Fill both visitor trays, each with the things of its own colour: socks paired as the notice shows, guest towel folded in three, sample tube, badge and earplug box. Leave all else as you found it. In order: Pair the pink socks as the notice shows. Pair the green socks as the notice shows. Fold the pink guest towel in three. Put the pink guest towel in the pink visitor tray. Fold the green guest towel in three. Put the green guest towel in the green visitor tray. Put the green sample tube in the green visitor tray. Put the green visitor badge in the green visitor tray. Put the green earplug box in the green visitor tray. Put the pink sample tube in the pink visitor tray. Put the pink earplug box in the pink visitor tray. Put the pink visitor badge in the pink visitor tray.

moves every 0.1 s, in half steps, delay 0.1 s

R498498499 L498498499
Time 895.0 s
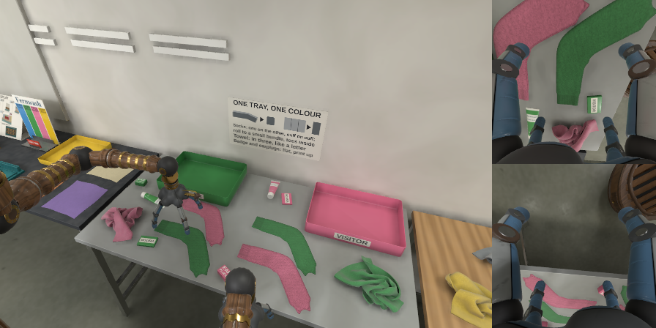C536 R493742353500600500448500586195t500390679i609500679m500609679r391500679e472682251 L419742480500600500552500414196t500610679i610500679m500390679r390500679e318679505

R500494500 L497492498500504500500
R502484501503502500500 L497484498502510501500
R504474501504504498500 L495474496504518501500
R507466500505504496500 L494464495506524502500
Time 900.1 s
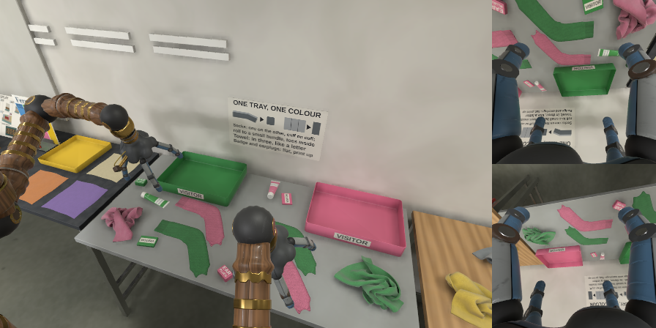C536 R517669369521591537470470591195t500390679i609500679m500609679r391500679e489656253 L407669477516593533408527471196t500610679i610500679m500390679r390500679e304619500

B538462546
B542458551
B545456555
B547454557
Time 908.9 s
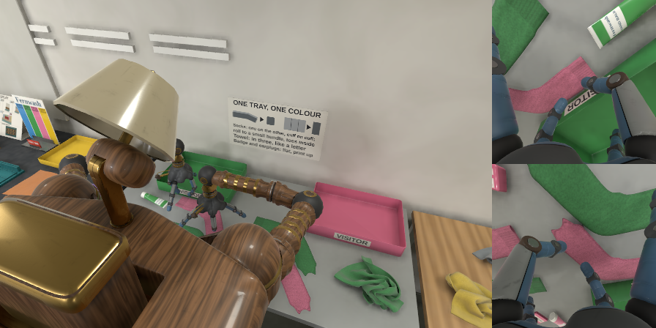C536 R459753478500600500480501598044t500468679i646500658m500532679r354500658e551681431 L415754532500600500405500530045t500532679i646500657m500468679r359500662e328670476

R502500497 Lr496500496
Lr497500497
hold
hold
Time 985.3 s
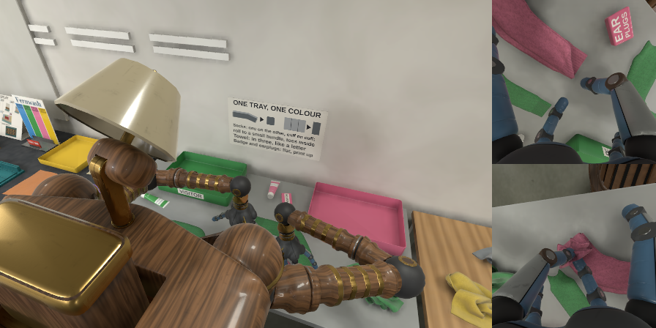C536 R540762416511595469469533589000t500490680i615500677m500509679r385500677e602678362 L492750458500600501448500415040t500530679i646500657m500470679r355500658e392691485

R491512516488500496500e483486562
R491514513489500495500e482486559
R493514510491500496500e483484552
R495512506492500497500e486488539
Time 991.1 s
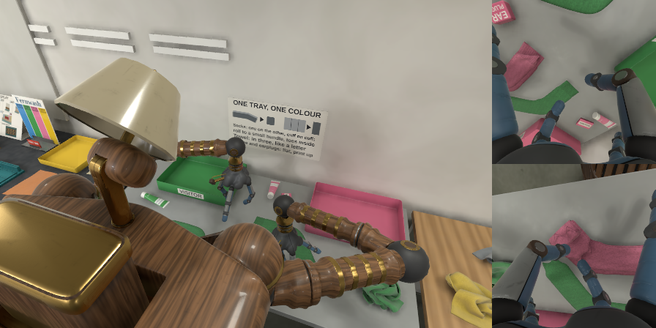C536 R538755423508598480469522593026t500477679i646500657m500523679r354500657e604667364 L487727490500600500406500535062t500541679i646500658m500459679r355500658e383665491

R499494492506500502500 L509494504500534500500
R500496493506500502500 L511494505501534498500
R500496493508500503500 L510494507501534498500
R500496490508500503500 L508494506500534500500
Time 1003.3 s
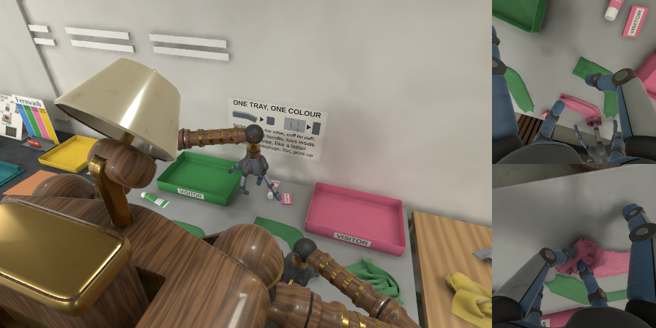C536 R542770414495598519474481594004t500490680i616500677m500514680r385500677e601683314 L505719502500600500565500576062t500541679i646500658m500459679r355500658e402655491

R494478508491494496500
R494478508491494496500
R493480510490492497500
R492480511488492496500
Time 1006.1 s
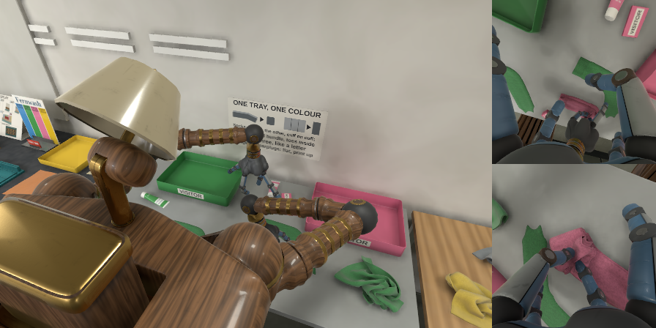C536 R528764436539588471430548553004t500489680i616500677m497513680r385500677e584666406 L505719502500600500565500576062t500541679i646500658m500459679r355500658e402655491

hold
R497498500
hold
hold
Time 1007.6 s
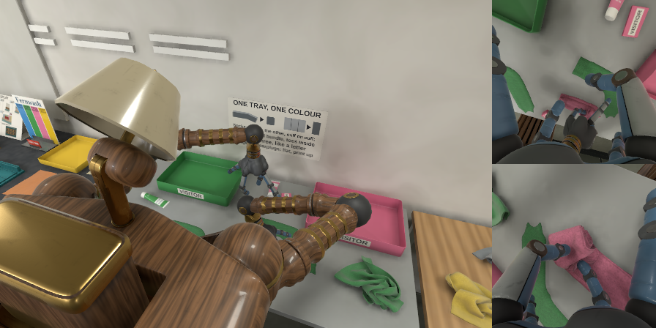C536 R527765436541586471430550550027t500476678i643500660m500523678r356500659e581664409 L505719502500600500565500576062t500541679i646500658m500459679r355500658e402655491

Rt500501500
hold
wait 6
R494494501500500503500t500494501m500506500
R489490505t500491501m500509500
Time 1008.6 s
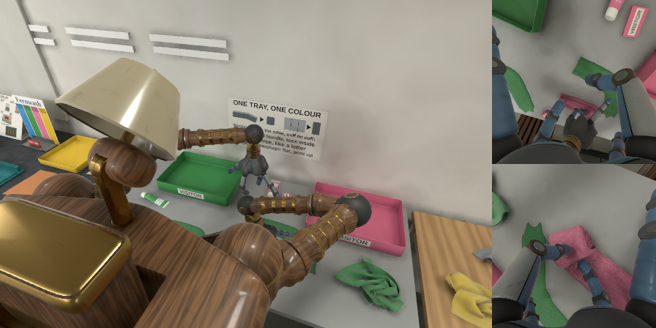C536 R527765436541586471430550550026t500477679i646500658m500523679r354500657e581664409 L505719502500600500565500576062t500541679i646500658m500459679r355500658e402655491

R485486507502500501500t500492500
R483482510502500504500
R486476509507500510500e510486490
R491472506511502515500e525482472
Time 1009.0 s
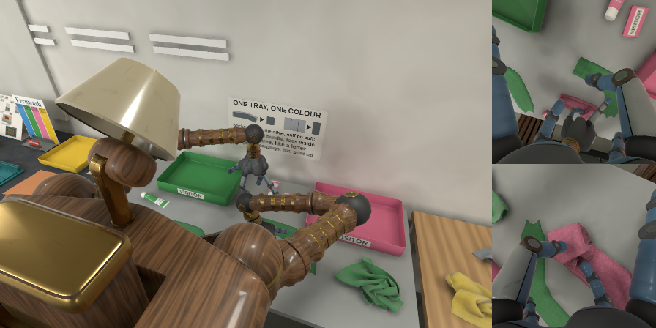C536 R524762438539588472429548551043t500468679i646500658m500531679r354500657e581663410 L505719502500600500565500576062t500541679i646500658m500459679r355500658e402655491

R498470499514504518500
R507470493514504518500
R513472489513504519500
R515476489515504521500
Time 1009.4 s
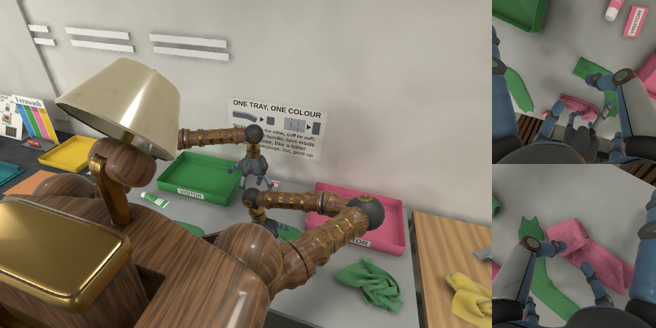C536 R524756439527594480425534556044t500468679i646500658m500532679r354500657e589659400 L505719502500600500565500576062t500541679i646500658m500459679r355500658e401655491

R517480487516504519500
R518484486514506518500
R519488484513506519500
R521494481515506521500
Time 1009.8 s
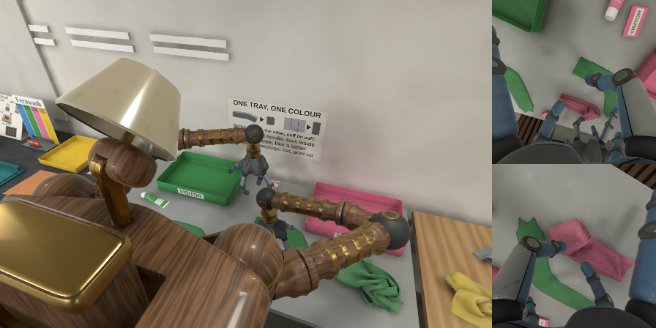C536 R527752436513599490423516562044t500468679i646500658m500532679r354500657e599659382 L505719502500600500565500576062t500541679i646500658m500459679r355500658e402655491

R524498478516506519500
R525500479515506516500e524514402
R525502479515506516500
R524504478513506517500
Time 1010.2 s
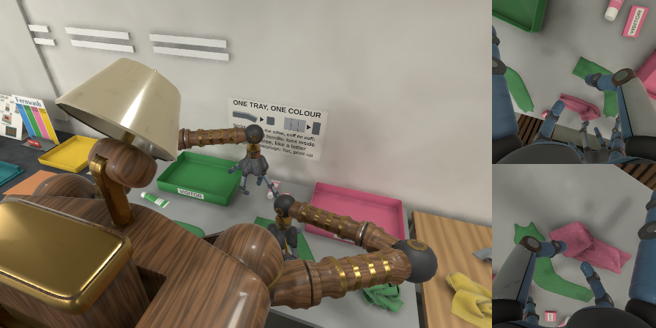C536 R532752433498600502425497566044t500468679i646500658m500532679r354500657e606662359 L505719502500600500565500576062t500541679i646500658m500459679r355500658e401655491

R522504479512506514500
R519502484511506513500
R512500487509504509500
R507500490505502506500
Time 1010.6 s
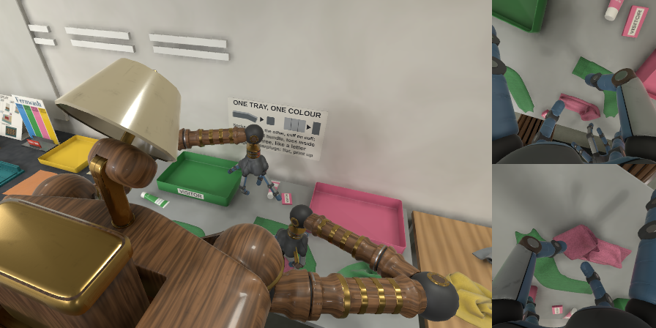C536 R537753429487598512429483568044t500468679i646500658m500532679r354500657e607667338 L505719502500600500565500576062t500541679i646500658m500459679r355500658e401655491

R504500495
hold
R498498499
hold
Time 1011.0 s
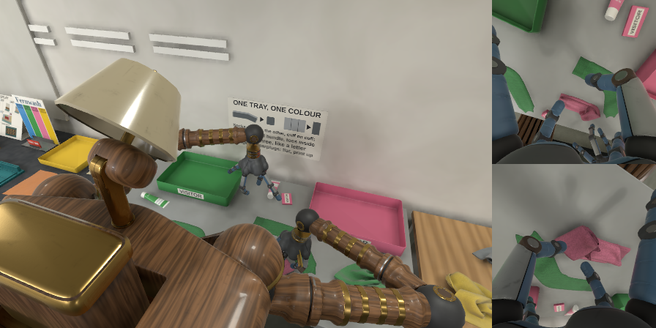C536 R538753428484598514430479569044t500468679i646500658m500532679r354500657e607668333 L505719502500600500565500576062t500541679i646500658m500459679r355500658e401655491

Rt500499500m500501500
R497504498501506498500
R497510498503512500500
R495514496502520501500
R496518495502524501500
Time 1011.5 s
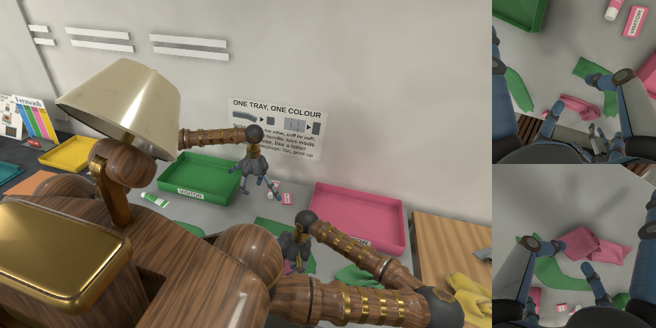C536 R538754428485598516433479571046t500467679i646500658m500533679r354500657e607669331 L505719502500600500565500576062t500541679i646500658m500459679r355500658e401655491

R496524495503526500500
R496526495504526501500
R495524496503520500500
R495524496502516501500e494524495
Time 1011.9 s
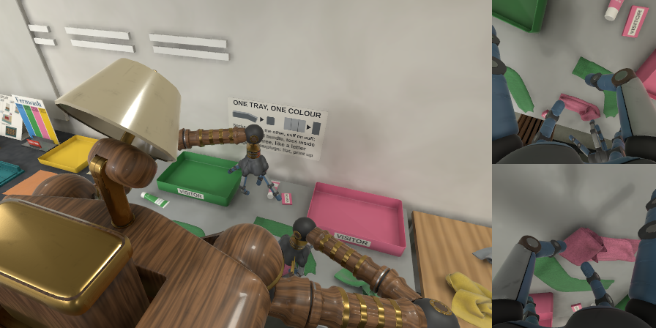C536 R538759427488597520449476583046t500467679i646500658m500533679r354500657e605677328 L505719502500600500565500576062t500541679i646500658m500459679r355500658e401655491

R497524498502512501500
R497524498500506500500
R497522498
R498518499
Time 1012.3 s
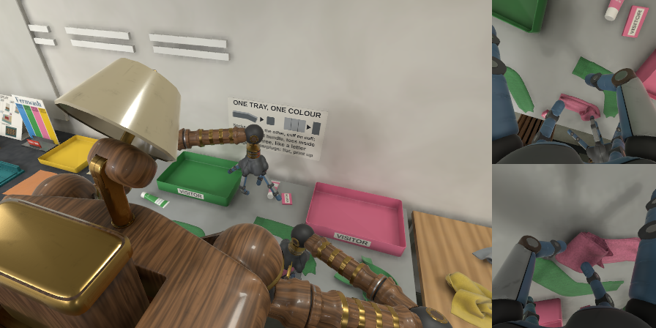C536 R538765427489597522457476587046t500467679i646500658m500533679r354500657e603682326 L505719502500600500565500576062t500541679i646500658m500459679r355500658e401655491

R498514499
R497508500501502498500
hold
hold
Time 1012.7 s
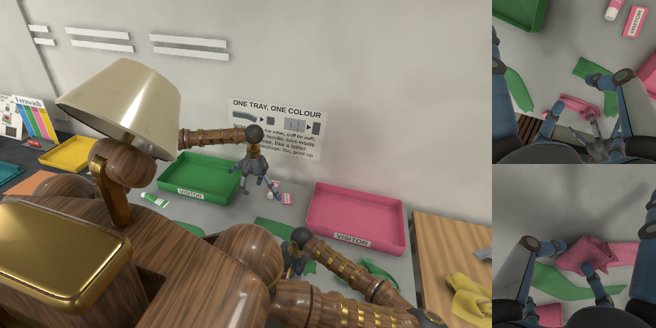C536 R538769427490597522457476587046t500467679i646500658m500533679r354500657e603684326 L505719502500600500565500576062t500541679i646500658m500459679r355500658e401655491

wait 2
R498500499
hold
R498500499
hold
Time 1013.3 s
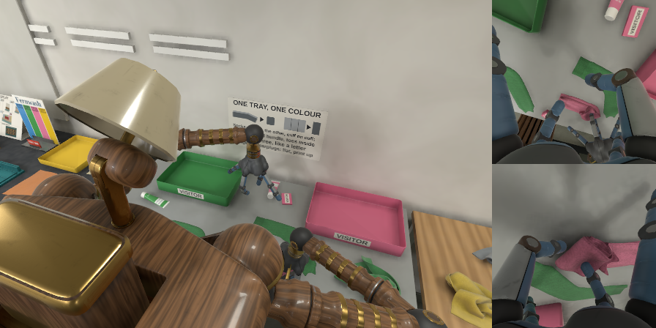C536 R538769427490597522457476587046t500467679i646500658m500533679r354500657e603685326 L505719502500600500565500576062t500541679i646500658m500459679r355500658e401655491

R498500499
hold
R496500499
R496500499
hold
R498500499
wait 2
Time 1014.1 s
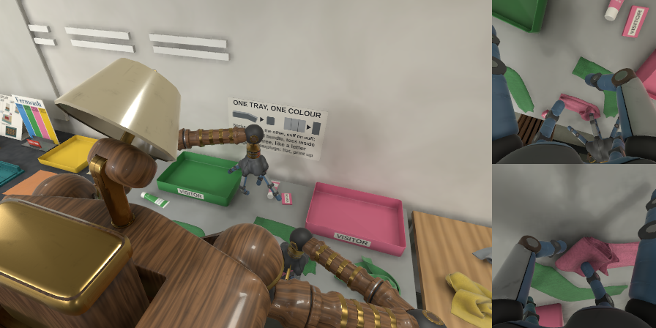C536 R538769427490597522457476587045t500467679i646500658m500533679r354500657e603685326 L505719502500600500565500576062t500541679i646500658m500459679r355500658e401655491

hold
Rm499500499
Rt500502500m499497499
R497500500t500504500m500495500
R496500502t500504500
R496500502t500504500m500496500
R496498502t500504500m500495500
R496498502t500504500m500495500
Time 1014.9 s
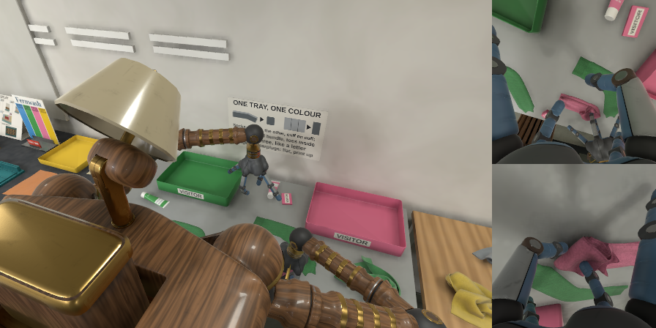C536 R538770428490597522457476587037t500472679i646500658m500528679r354500657e602685327 L505719502500600500565500576062t500541679i646500658m500459679r355500658e401655491

R496500502t500504500m500495500
R496500502t500504500m500494499
Rt500504500m500494499
R496498502t500504500m500494499
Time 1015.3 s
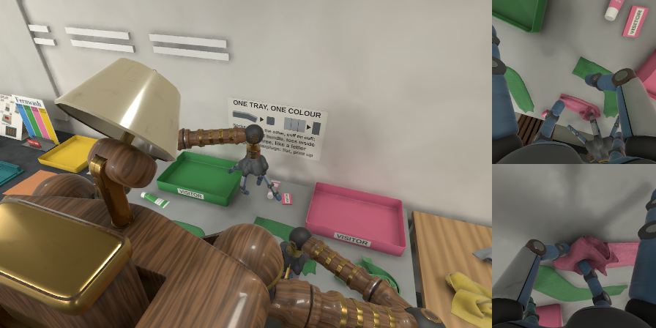C536 R537770428490597522457476587027t500476679i646500658m500524679r354500657e602686328 L505719502500600500565500576062t500541679i646500658m500459679r355500658e401655491

R496500502t500504500m500495500
R496500502t500505500m500495500
Rt500505500m500495500
R496500502t500505500m500494499
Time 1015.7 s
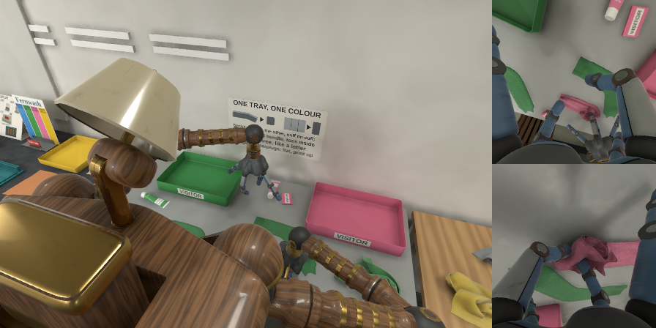C536 R537770429490597522457476587019t500481679i646500658m500519679r354500657e602686329 L505719502500600500565500576062t500541679i646500658m500459679r355500658e401655491

R496500502t500505500m500493499
Rt500506500m500493499
R499500502t500506499m500498499
Rt500507499
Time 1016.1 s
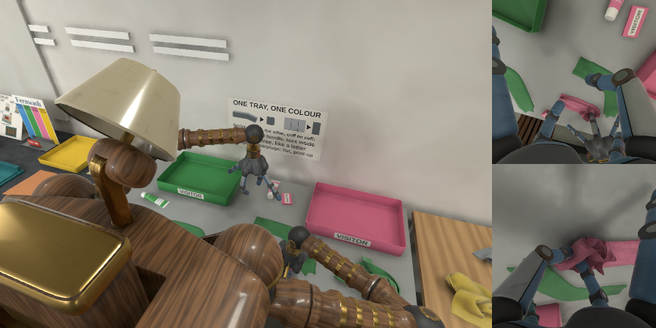C536 R536770430490597522457475587010t500486680i646500658m500516680r354500657e602686329 L505719502500600500565500576062t500541679i646500658m500459679r355500658e402655491

Rt500507499
hold
Rt500506496i499500500m500488495r501500501
R497500500t500512492i496500504m500479489r505500504
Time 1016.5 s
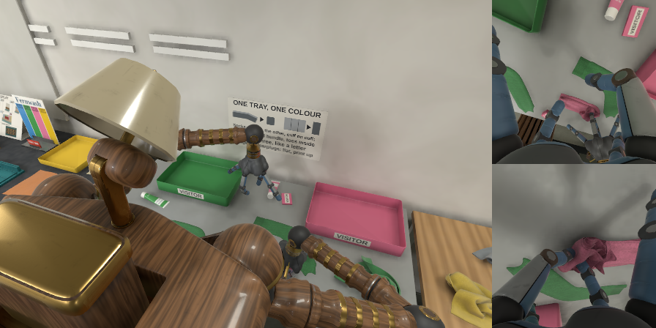C536 R537770430490597522457476587008t500490680i646500658m500518680r354500657e602686329 L505719502500600500565500576062t500541679i646500658m500459679r355500658e402655491

Rt500515490i492500507m500473485r509500508
Ri491500507
Ri491500507r508500506
Ri492500506r508500506
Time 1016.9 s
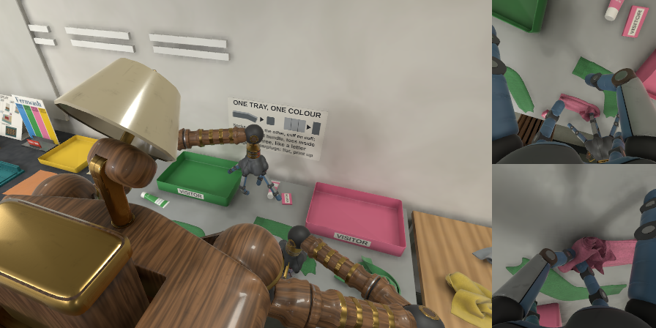C536 R536770430490597522457475587005t500491679i638500664m500515680r361500663e602686330 L505719502500600500565500576062t500541679i646500658m500459679r355500658e402655491

Ri494500504r508500506
Rr508500505
Rr505500503
Ri497500502r502500501
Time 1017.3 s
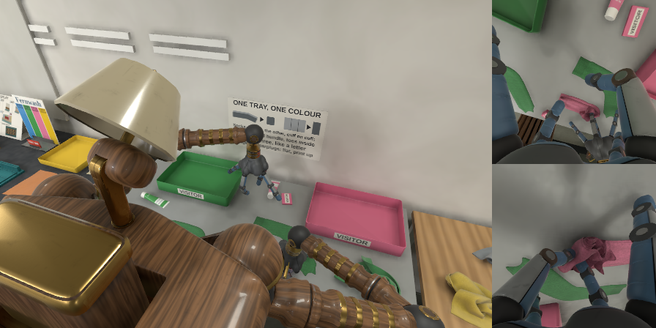C536 R536769430490597522457475587004t500491679i629500671m500515680r370500670e602686330 L505719502500600500565500576062t500541679i646500658m500459679r355500658e402655491

R498498499i496500502r504500502
R497494500498498499500r505500503
R496490502494496498500
R495486504491494496500i496500502r504500502
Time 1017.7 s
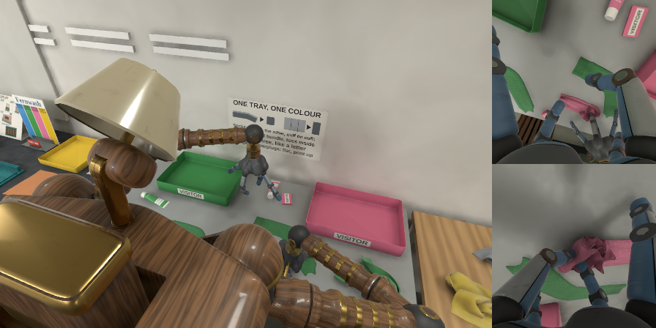C536 R536769430490597522457476587004t500491679i625500673m500515680r375500673e603686330 L505719502500600500565500576062t500541679i646500658m500459679r355500658e402655491

R494480505491494496500i495500502
R493476507490492493500
R491472506489488492500i496500502r502500501
R489472509489486492500i495500502r503500501
